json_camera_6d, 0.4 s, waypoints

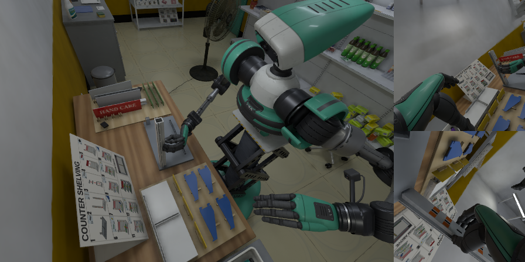R -147 65 817, -90 23 -37, 40 75 -52, 20, tips 16 29 124, 21 64 125, 4 64 125, -12 63 122, -28 61 109. L 205 206 491, -56 37 74, 81 42 40, 96, tips 15 12 123, 21 -106 124, 4 -106 125, -13 -107 122, -28 -104 102. Base. Camera 1582, 9 -66 -75
{"right": {"position": [-0.147, 0.065, 0.817], "rotation": [-0.159, 0.621, 0.768, 0.402, 0.751, -0.524], "gripper": 0.020, "thumb": [0.016, 0.029, 0.124], "index": [0.021, 0.064, 0.125], "middle": [0.004, 0.064, 0.125], "ring": [-0.012, 0.063, 0.122], "little": [-0.028, 0.061, 0.109]}, "left": {"position": [0.205, 0.206, 0.491], "rotation": [0.164, -0.826, 0.540, 0.810, 0.425, 0.405], "gripper": 0.096, "thumb": [0.015, 0.012, 0.123], "index": [0.021, -0.106, 0.124], "middle": [0.004, -0.106, 0.125], "ring": [-0.013, -0.107, 0.122], "little": [-0.028, -0.104, 0.102]}, "base": [0.000, 0.000, 0.000]}

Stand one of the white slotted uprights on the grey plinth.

{"right": {"position": [-0.148, 0.069, 0.821], "rotation": [-0.150, 0.618, 0.772, 0.402, 0.751, -0.523], "gripper": 0.004, "thumb": [0.016, 0.063, 0.109], "index": [0.020, 0.045, 0.118], "middle": [0.005, 0.053, 0.121], "ring": [-0.013, 0.059, 0.120], "little": [-0.028, 0.061, 0.109]}, "left": {"position": [0.205, 0.206, 0.492], "rotation": [0.164, -0.826, 0.540, 0.810, 0.425, 0.405], "gripper": 0.096, "thumb": [0.015, 0.012, 0.123], "index": [0.021, -0.106, 0.124], "middle": [0.004, -0.106, 0.125], "ring": [-0.013, -0.107, 0.122], "little": [-0.028, -0.104, 0.102]}, "base": [0.000, 0.000, 0.000]}
